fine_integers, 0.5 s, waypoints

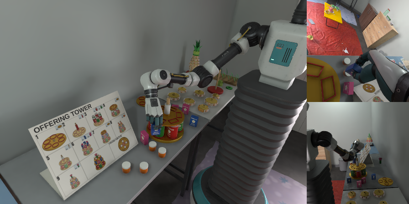R 561 -320 144, 0 0 -100, 50 86 0, 17, tips 15 29 125, 24 62 125, 6 61 125, -10 42 56, -22 41 51. Base. Camera 1141 183 721, -64 -58 -50, -70 71 6
56051,-32008,14441,-8199,-30320,-58,1720,1536,2943,12451,2372,6202,12501,630,6124,12545,-1036,4197,5601,-2198,4141,5106,0,0,0

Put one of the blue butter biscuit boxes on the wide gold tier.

54867,-31930,16752,-7997,-30362,-74,271,1564,4067,12141,2280,5751,12398,552,5492,12266,-1011,4182,5626,-2128,4059,5173,0,0,0
